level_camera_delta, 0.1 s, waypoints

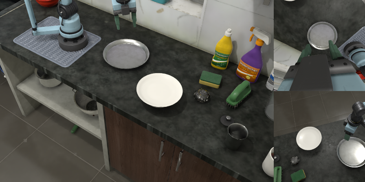R -37 754 1100, 8 100 1, -98 8 -18, 63. Camera 1818, 1 73 68, 100 -1 0

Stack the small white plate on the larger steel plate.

R500550360506505452469
